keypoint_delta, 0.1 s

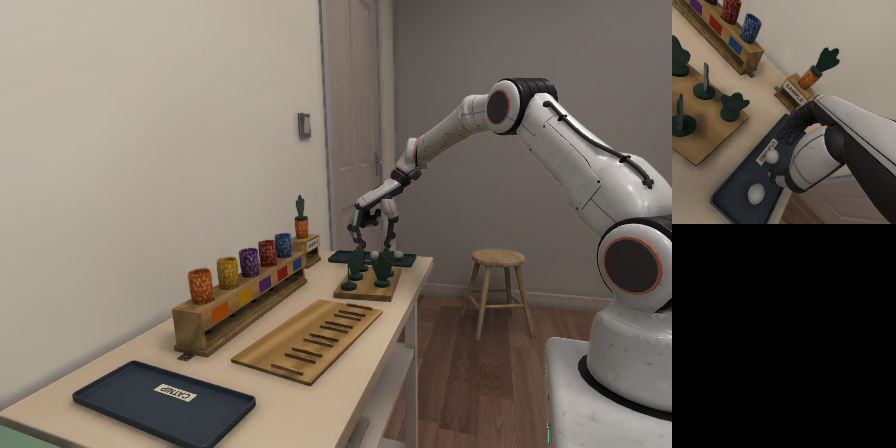R 105 280 1135, 0 100 0, -99 0 12, 53, tips 21 29 176, 34 103 178, 9 103 178, -14 57 94, -30 55 85. Base. Camera 1103, -1 19 98, 100 4 0

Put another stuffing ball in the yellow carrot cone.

R499524500479499502522499497t500511500i500487500m500488500r500500500l500500500
